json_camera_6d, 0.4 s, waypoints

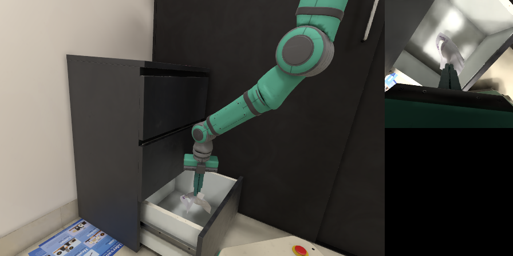R 19 265 846, -9 92 39, 100 8 4, 2. Camera 746, 9 -96 -27
{"arm": {"position": [0.019, 0.265, 0.846], "rotation": [-0.010, -0.390, 0.921, 0.996, 0.079, 0.045], "gripper": 0.002}}

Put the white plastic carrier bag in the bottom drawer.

{"arm": {"position": [0.017, 0.312, 0.858], "rotation": [-0.003, -0.375, 0.927, 0.996, 0.080, 0.035], "gripper": 0.000}}
